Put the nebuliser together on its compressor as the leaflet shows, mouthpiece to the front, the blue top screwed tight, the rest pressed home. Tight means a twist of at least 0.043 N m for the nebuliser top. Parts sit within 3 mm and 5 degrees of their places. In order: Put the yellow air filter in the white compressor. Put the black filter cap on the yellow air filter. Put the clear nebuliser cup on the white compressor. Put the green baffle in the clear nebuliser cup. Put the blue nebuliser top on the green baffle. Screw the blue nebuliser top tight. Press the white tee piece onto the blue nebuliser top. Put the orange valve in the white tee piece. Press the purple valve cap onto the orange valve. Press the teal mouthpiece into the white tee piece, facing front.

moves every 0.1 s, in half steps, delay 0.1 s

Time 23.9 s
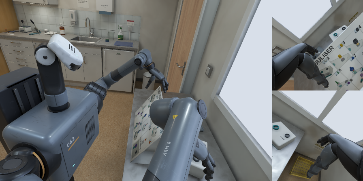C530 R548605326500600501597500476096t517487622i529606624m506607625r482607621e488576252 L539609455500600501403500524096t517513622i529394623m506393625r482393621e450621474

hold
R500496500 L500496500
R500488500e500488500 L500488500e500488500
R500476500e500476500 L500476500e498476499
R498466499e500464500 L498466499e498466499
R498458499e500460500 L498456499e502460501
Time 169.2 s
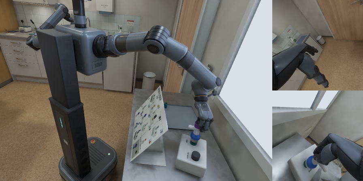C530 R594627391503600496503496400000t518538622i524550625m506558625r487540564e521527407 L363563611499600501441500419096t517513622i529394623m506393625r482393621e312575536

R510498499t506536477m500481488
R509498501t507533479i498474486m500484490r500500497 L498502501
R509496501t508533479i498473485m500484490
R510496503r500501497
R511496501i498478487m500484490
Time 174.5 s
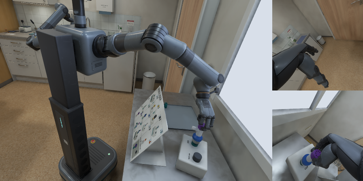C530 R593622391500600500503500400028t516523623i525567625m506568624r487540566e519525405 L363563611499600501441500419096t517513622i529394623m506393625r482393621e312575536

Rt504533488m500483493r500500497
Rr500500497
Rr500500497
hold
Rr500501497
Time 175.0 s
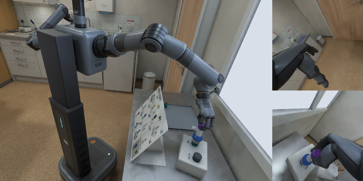C530 R593622391500600500503500400027t517524623i525567625m506568624r487540560e519525405 L363563611499600501441500419096t517513622i529394623m506393625r482393621e312575536

hold
hold
R500496500r500501498
R500494500
hold
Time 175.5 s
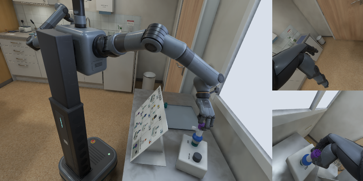C530 R593622391500600500503500400027t517524623i525567625m506568624r487542557e518525405 L363563611499600501441500419096t517513622i529394623m506393625r482393621e312575536

hold
hold
R500484500
R500470500
R497468499
R498474501
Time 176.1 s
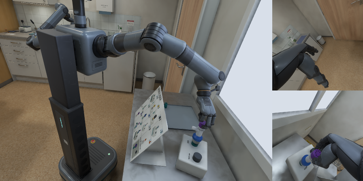C530 R593618391500600500503500400027t517524623i525567625m506568624r487542556e517524404 L363563611499600501441500419096t517513622i529394623m506393625r482393621e312575536

R500484500
R503492501
hold
hold
R497500499
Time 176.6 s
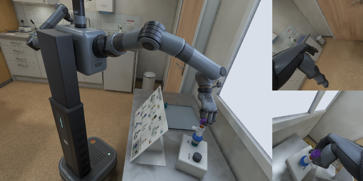C530 R593614391500600500503500400027t517524623i525567625m506568624r487542556e515523403 L363563611499600501441500419096t517513622i529394623m506393625r482393621e312575536

hold
hold
hold
R500510500499500496500
R497522499498500494500
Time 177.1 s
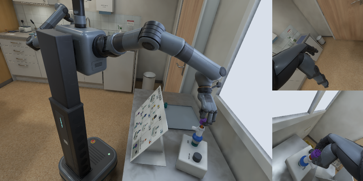C530 R593614391500600500503500400027t517524623i525567625m506568624r487542556e515523403 L363563611499600501441500419096t517513622i529394623m506393625r482393621e312575536

R497530499
R500530500
R500530500
R500526500
R500514500
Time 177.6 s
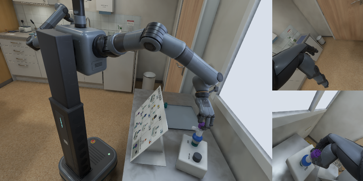C530 R593621391502600499503499400027t517524623i525567625m506568624r487542556e518525405 L363563611499600501441500419096t517513622i529394623m506393625r482393621e312575536

Rt504535487i499481494r500501500
Rt505539484i498479492m500480492
Rt505543481i498476491m500478491
R500508500t506544479i498476490m500477490
R500514500
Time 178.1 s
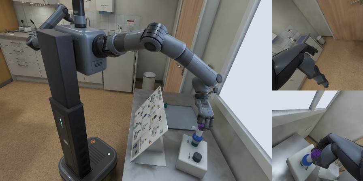C530 R593622391503600499503499400026t516524623i525567624m506567624r486543556e518525405 L363563611500600501441500419096t517513622i529394623m506393625r482393621e312575536

R500518500i498476491
R500524500
R502528499
R500526500
hold
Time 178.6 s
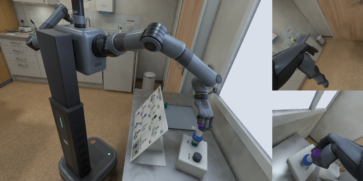C530 R593623391503600498503498400026t516525623i525567624m506568624r486543556e519525406 L362563612500600500441500419096t517513622i529394623m506393625r482393621e312575536

hold
R500530500
R500534500
R500536500
R502538499
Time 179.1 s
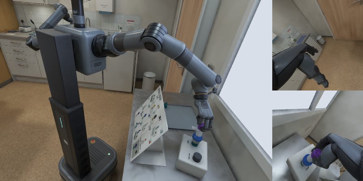C530 R593624391504600498503498400026t516525623i525567624m506567624r486543556e519526406 L362564612500600500441500419096t517513622i529394623m506393625r482393621e312575536

R502538499
R503530501
R501516502
R500502500
R502492499
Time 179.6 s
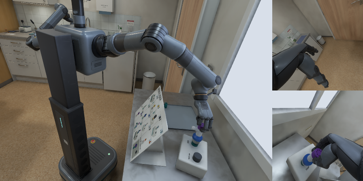C530 R593624391503600498503498400026t516524623i525567624m506567624r486543556e520526406 L362563612500600500441500419096t517513622i529394623m506393625r482393621e312575536

R500482500
R498482501
hold
hold
R499486503499500498500
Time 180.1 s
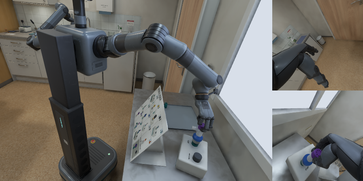C530 R593624390502600499503499400026t516524623i525567625m506567624r486543556e518525405 L364563611499600501441500419096t517513622i529394623m506393625r482393621e312575536

R499486503
L494504502
R497488503
R497490503t503527492i499487496m500487495
R498496501t500503500i500499500m500499500 L495502504
R499500498t500499500i500501500m500501500
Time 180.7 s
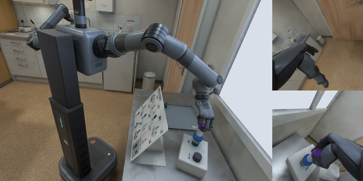C530 R593623390502600498503498400027t516524623i525567625m506567625r486543556e519525406 L364563611499600501441500419096t517513622i529394623m506393625r482393621e312575536

Rt500500499i500502500m500502500
R497500499t500500499i500503500m500502500
Rt500499500i500503500m500503500
R499492498t501494500i501507500m500507500r500499503 L501500497
R500470500t502492500i501509500m500509500r500499505e482496485
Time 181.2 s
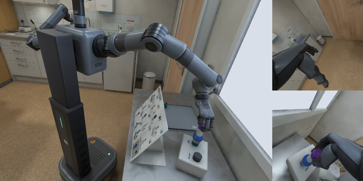C530 R594623390503600498503498400034t515520623i526570625m506570625r486543556e519525406 L363563611500600501441500419096t517513622i529394623m506393625r482393621e312575536

R501456510t502500500i500501500m500501500r500499505
R503460527t501504500i500497500r500499505
R507470551t500506500r500499505
R511484581r500499504
R512494602r500499503
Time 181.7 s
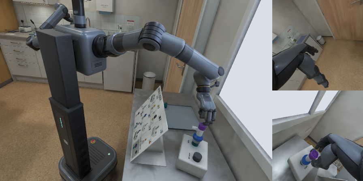C530 R594614396503600498503498400038t517519623i526573625m506573625r487541564e516524404 L363563611500600501441500419096t517513622i529394623m506393625r482393621e312575536

R508502607
R501510606
R496514605
R492520604501502496500
R485526605499506490500
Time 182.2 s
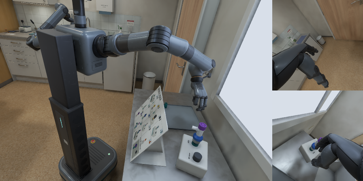C530 R595615424503600498503498400036t517520623i526573625m506573625r487540567e525527411 L363563611499600501441500419096t517513622i529394623m506393625r482393621e312575536

R482530601498510482500
R478532601496512476500
R473536598495512474500
R469540595497512473500e534524562
R467544594497514473500
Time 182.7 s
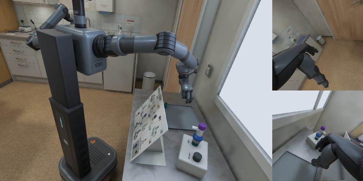C530 R591623452520598494493495400036t517520623i526573625m506573625r487540567e534534423 L363563611499600501441500419096t517513622i529394623m506393625r482393621e312575536

R464546593497514473500
R461550590495514474500
R460552588497514473500
R457556585497514473500
R456558581495512472500
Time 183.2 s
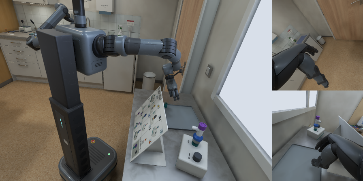C530 R581636478542590486479495402036t517520623i526573625m506573625r487540567e542545445 L363563611499600501441500419096t517513622i529394623m506393625r482393621e312575536

R453560580497512472500
R452564576497514472500
R454564569497514473500
R458564561497512473500
R471556546497510478500
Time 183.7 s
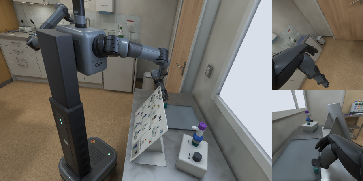C530 R570653498561575475464497407036t517520623i526573625m506573625r487540567e539564472 L363563611499600501441500419096t517513622i529394623m506393625r482393621e312575536

R490540520499508484500
R501522504499504492500
R506510498
R504504499
R502502499
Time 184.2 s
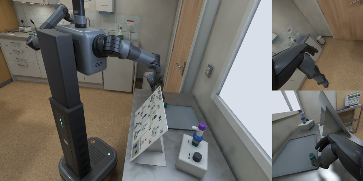C530 R567662504568566468458500409036t517520623i526573625m506573625r487540567e532575483 L363563611499600501441500419096t517513622i529394623m506393625r482393621e312575536

hold
hold
R500500500
hold
hold
R506510494
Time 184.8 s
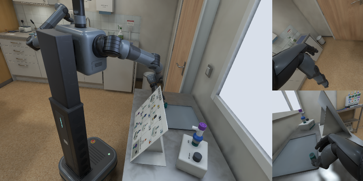C530 R567663504568566469458500409036t517520623i526573625m506573625r487540567e532575483 L363563611499600501441500419096t517513622i529394623m506393625r482393621e312575536

R513520487
R516522486
R519522487t500502500i500497500m500497500
R519520489t500504500i500495500m500495500
R518516492i500495500m500494500
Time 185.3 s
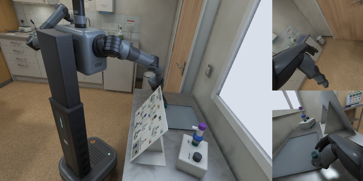C530 R571668501568566469458500409034t517521623i526571625m506572625r487540567e530578483 L363563611499600501441500419096t517513622i529394623m506393625r482393621e312575536

Rt500504500i499495500m500494500
R501502497t500503500i499495500m500494500
Rt500503500i499495500m500494500
R500500500t500504500i499494500m500494500
Rt500499500i499494500m500499499
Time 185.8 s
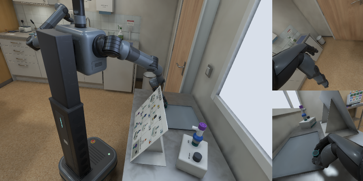C530 R573669500568566469458500409021t517525623i525563625m506563625r487540567e529580483 L363563611499600501441500419096t517513622i529394623m506393625r482393621e312575536

Ri499494500m500500499
R500496500t501510498i500496499m500494498r500500499
R500478500501502497500t502522494i499493496m500490496r500500497
R499458498504506494500t502522494
R502446495509512489500t502519495i499492497r500500497
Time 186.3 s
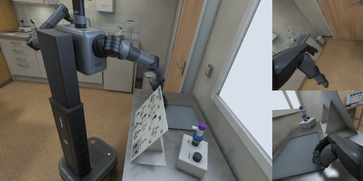C530 R573666500569565469457501410017t517527623i525560625m506560624r487540565e530578482 L363563611499600500441500419096t517513622i529394623m506393625r482393621e312575536

R505442490512518481500i499491497m500490496r500500497
R509444482514522478500t501519495i499490497r500500497
R513450476514522478500r500500497
R516456467514522478500t501520494r500500497
R518460460514522480500t502521494m500489496
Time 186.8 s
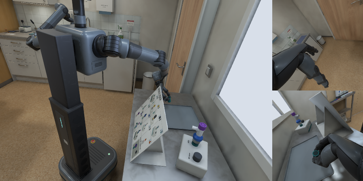C530 R575651496574556463444521420017t517527623i525560625m506561625r487540560e538567474 L363563611499600500441500419096t517513622i529394623m506393625r482393621e312575536

R520466455514522480500i499490497r500501498
R521472450514522478500i499489496m500488495
R518478447514522478500t502523493i499488496r500501499
R517480445512520481500t503524492m500487494r500501499
R516480444512520481500t503525492r500501499
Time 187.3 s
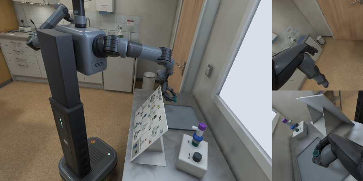C530 R580642482576547454436543437017t517527623i525560625m506560625r487541558e542559460 L363563611499600501441500419096t517513622i529394623m506393625r482393621e312575536

R514480442514522478500i499487495r500501499
R513480439514522478500t503526491m500486493r500501499
R511482439514522480500
R509480440514522480500
R507480440514520478500
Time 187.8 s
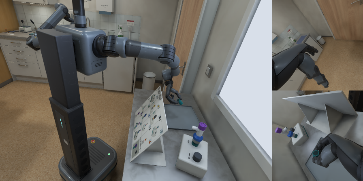C530 R584637465574538444435563457016t517527623i525560625m506560625r486543556e542551446 L363563611499600501441500419096t517513622i529394623m506393625r482393621e312575536

R506480439514520478500
R504480437514522480500
R502478438514522480500
R500478439514522478500
R498478439514520478500
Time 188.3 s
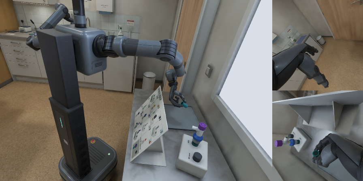C530 R585631448569532434444580480016t517527623i525560625m506560625r486543556e539543431 L363563611499600501441500419096t517513622i529394623m506393625r482393621e312575536

R497478442514520480500
R494476441514522480500
R492476439514522480500
R492476439514522480500
R490476440514522478500
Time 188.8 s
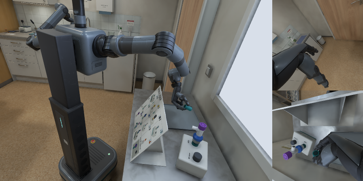C530 R583624431560528425459591501016t517527623i525560625m506560625r486543556e531533418 L363563611499600501441500419096t517513622i529394623m506393625r482393621e312575536

R487478443514520478500
R487480443514520478500
R485482444514522480500e456472464
R483484445514522480500e454476465
R479492446514520480500
